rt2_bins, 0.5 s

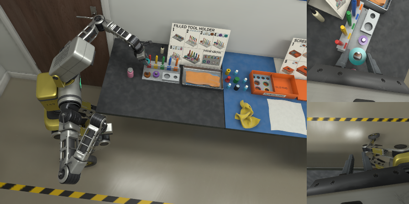R 208 -326 182, 0 0 -100, -100 7 0, 25. L 546 189 157, 42 -5 -91, -13 -99 -1, 49. Base. Camera 317 -815 1387, 15 48 -87, 98 -20 6

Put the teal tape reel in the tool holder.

0 128 128 128 128 128 128 198 134 118 82 128 128 128 165 128 128 128
